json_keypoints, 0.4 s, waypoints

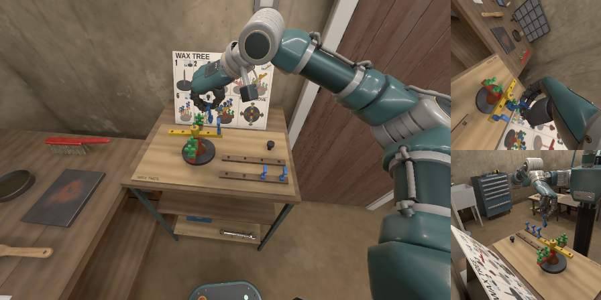R 543 5 1102, 37 0 -93, 11 99 4, 5, tips 15 39 122, 24 59 124, 6 58 124, -10 43 56, -22 42 51. Camera 132 -8 1375, 66 -5 -75, -8 -100 0
{"arm": {"points": [498.2, 5.4, 1213.1, 541.3, -7.4, 1101.2, 544.0, 17.3, 1102.2], "thumb": [15.3, 38.8, 122.4], "index": [23.8, 59.1, 124.2], "middle": [6.1, 58.4, 124.2], "ring": [-10.0, 43.2, 55.8], "little": [-21.9, 41.8, 50.9]}}

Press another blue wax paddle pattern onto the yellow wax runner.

{"arm": {"points": [512.3, 17.1, 1162.5, 556.6, 7.0, 1051.0, 558.9, 26.9, 1051.8], "thumb": [16.5, 53.5, 116.5], "index": [22.3, 52.3, 121.8], "middle": [5.4, 51.2, 120.5], "ring": [-10.4, 42.6, 55.8], "little": [-21.4, 41.4, 51.4]}}
